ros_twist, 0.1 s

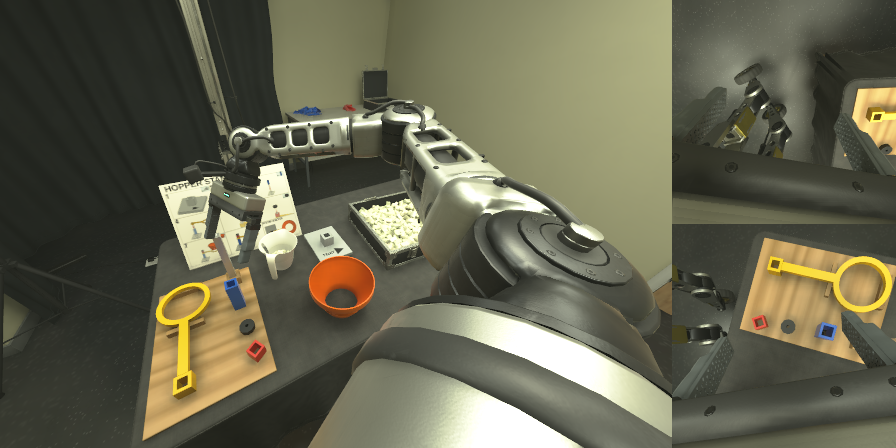R 486 -205 294, 0 52 -85, 100 3 2, 110. L 303 274 306, 0 0 -100, 75 -66 0, 110. Base. Camera 93 -69 616, 48 -63 -61, -80 -61 0

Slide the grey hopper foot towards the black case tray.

right_twist: {linear: {x: 0.080, y: -0.012, z: 0.004}, angular: {x: -0.31, y: 0.10, z: -0.47}}
right_gripper: {position: 0.110}
left_twist: {linear: {x: 0.000, y: 0.000, z: 0.000}, angular: {x: 0.00, y: 0.00, z: 0.00}}
left_gripper: {position: 0.110}
cmd_vel: {linear: {x: 0.000, y: 0.000}, angular: {z: 0.00}}
